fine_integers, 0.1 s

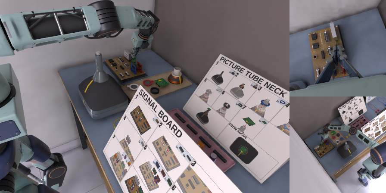R 679 358 94, 0 51 -86, 100 0 1, 0. Base. Camera 182 -525 624, 43 64 -64, 86 -51 6
67910,35761,9411,-19201,-19295,-5265,43,0,0,0

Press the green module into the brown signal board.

67811,35777,8111,-19253,-19340,-5175,0,2,27,1
